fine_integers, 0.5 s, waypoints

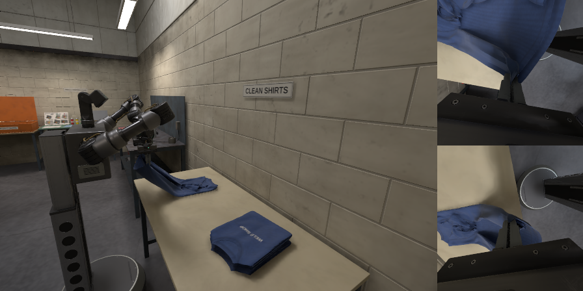R 349 -88 296, 0 0 -100, -100 2 0, 3. L 353 135 296, 1 0 -100, -100 1 -1, 4. Base. Camera 118 -1366 722, 49 84 -24, 86 -51 2
34925,-8750,29597,-21946,22402,19,276,35320,13483,29589,-22032,22359,-78,367,0,0,0

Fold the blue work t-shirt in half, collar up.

34948,-8808,29958,-21969,22426,33,524,35388,13399,29977,-22039,22372,-44,594,20,0,-2
